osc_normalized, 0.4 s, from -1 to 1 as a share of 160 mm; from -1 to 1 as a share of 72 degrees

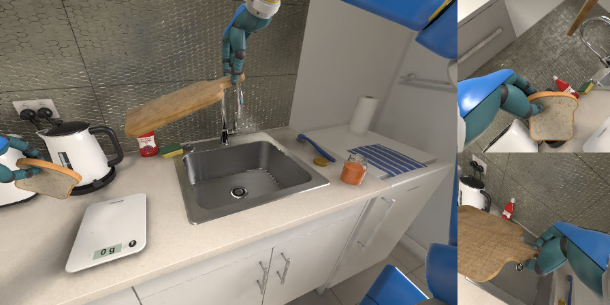R 567 -200 447, 0 14 -99, 100 0 0, 11, tips 15 29 123, 15 65 125, 7 45 63. L 585 232 296, 68 -19 -71, -68 19 -70, 7, tips 15 -35 124, 21 -56 125, 4 -58 125. Base. Camera 139 -34 513, 81 -30 -50, -35 -94 0

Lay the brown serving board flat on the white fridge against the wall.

[0.000, -0.004, 0.000, 0.000, 0.000, 0.000, 1.00, 0.000, 0.000, 0.000, 0.000, 0.000, 0.000, 0.000, 0.000, 0.000, 0.001, -0.006, 0.002, 0.000, 0.000, 0.000, 0.88, 0.000, 0.000, 0.000, 0.000, 0.000, 0.000, 0.000, 0.000, 0.000, 0.071, -0.508, 0.001]
